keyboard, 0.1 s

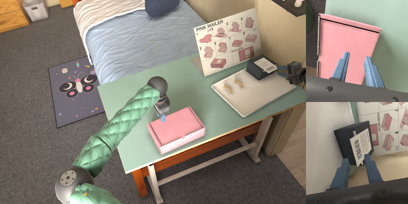R 598 1021 1055, -43 47 77, -23 -88 41, 31. L -60 978 754, 0 100 0, -41 0 91, 31. Base. Camera 1129, -8 75 65, 99 10 0

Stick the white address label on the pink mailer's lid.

R> a3 f5 w7 i2 j1
